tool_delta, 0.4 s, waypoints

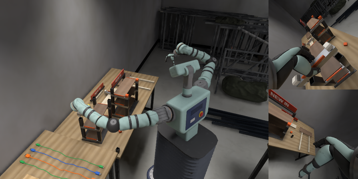R 334 865 1612, 0 100 0, -65 1 76, 81, tips 13 -10 103, 18 89 104, 3 90 105. L -335 1039 1106, 0 100 1, -21 0 -98, 20, tips 13 -23 104, 17 -56 106, 2 -56 105. Base. Camera 1336, 1 59 81, 100 -1 0

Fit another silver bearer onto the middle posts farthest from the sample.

R499500500 L501499509500500502486t501484495i500512497m500503499 B500500500
